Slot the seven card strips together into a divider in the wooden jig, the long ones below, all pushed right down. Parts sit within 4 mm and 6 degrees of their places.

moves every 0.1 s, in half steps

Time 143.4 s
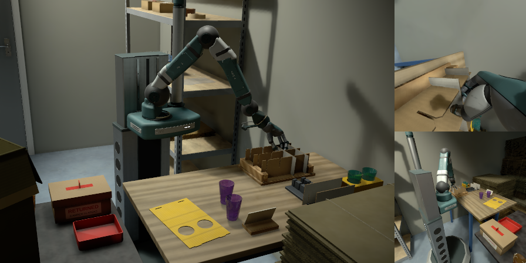C520 R603672661527580446585506552013t515532624i520560625m504561625e516554679

R500484500t500498500i501503500m500503499
R500456500m500503500
R502436487508508503500
R508436465519524509500
R515454443531540513500t500499500
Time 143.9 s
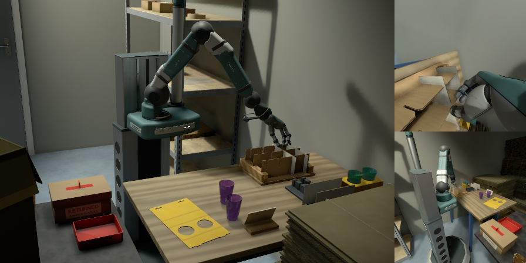C520 R603662658521584449589505546019t515530624i521564625m504564625e510549679

R517476433535548511500
R518490429536552510500
R521494429535554506500
R523494427534556501500
R523494427534558499500
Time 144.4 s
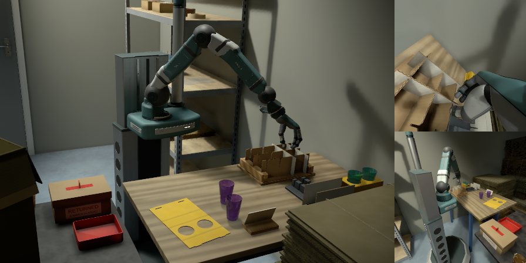C520 R607658642497597475600504503019t515529624i521564625m504564625e513553672

R524496426533558494500
R528496425530558491500
R532496419529558487500
R534496416529558484500
R538496411526558481500
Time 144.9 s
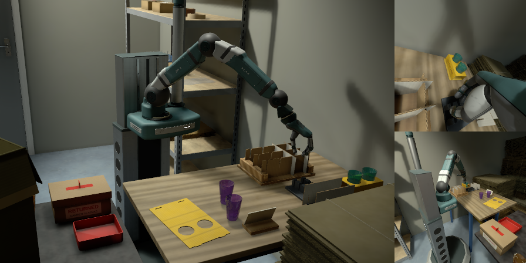C520 R615657624500600505588502453019t515529624i521564625m504564625e519560663

R539498407526556478500
R542498401524554475500
R544498397521552473500
R544500394520548471500
R542506396517544471500
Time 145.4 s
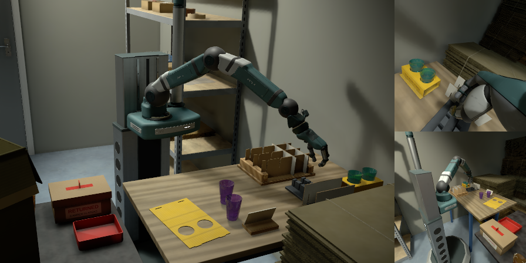C520 R628657599527594520557501418019t515529624i521564625m504564625e524573652

R533514415512534475500
R521526443508522482500
R510524469503512489500
R503516486
hold
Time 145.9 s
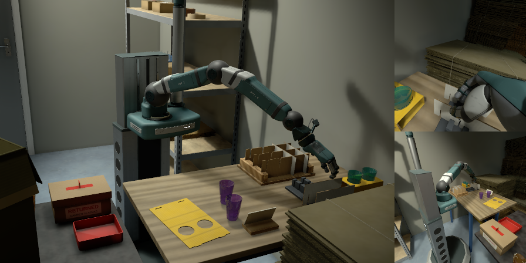C520 R634661586543588520541501409019t515529624i521564625m504564625e527584646

hold
hold
R499520496
R502542493
R502552493
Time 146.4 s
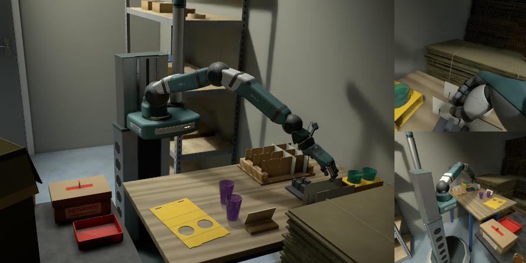C520 R634665585543588520541500409019t515529624i521564625m504564625e528586645

R500544497
R500526500
R499510501
hold
Rt500504500i500497500m500495500
